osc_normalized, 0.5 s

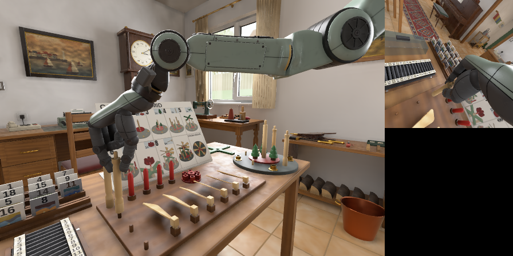R 302 748 136, 0 0 -100, 50 86 0, 2, tips 19 39 148, 23 68 150, 8 53 79, -14 50 71. Camera -105 724 273, 92 -35 -16, -35 -94 -1

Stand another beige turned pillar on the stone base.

[0.174, -0.343, 0.205, 0.000, 0.000, 0.000, 1.00, 0.000, 0.000, 0.000, 0.000, 0.000, 0.000, 0.000, 0.007, -0.006, 0.000, 0.005, -0.009]
